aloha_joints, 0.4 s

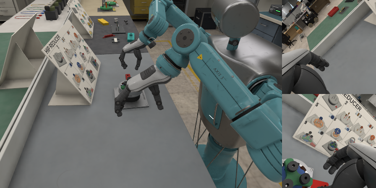R joints 145 33 -106 117 86 -91 105, 519 -145 994, 1 0 -100, 90 -43 1, 39, tips 15 20 125, 24 74 126, 6 74 125. L joints 125 52 -72 111 81 -97 56, 541 233 1061, 1 0 -100, -100 0 -1, 96, tips 15 12 123, 21 -106 124, 4 -106 125. Torso joints 154. Base. Camera 620 642 1409, -16 -80 -58, -99 17 3
[2.179, 0.912, -1.249, 1.938, 1.406, -1.696, 0.985, 1.00, 0.015, 0.012, 0.123, 0.021, -0.106, 0.124, 0.004, -0.106, 0.125, 2.536, 0.572, -1.847, 2.050, 1.494, -1.592, 1.837, 0.40, 0.015, 0.020, 0.125, 0.024, 0.074, 0.126, 0.006, 0.074, 0.125, 0.154, 0.000, 0.000, 0.000]

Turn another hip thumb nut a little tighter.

[2.178, 0.913, -1.249, 1.938, 1.406, -1.696, 0.985, 1.00, 0.015, 0.012, 0.123, 0.021, -0.106, 0.124, 0.004, -0.106, 0.125, 2.657, 0.917, -1.821, 2.170, 1.537, -1.581, 1.477, 0.52, 0.016, 0.014, 0.124, 0.024, 0.079, 0.126, 0.006, 0.079, 0.125, 0.154, 0.000, 0.000, 0.000]
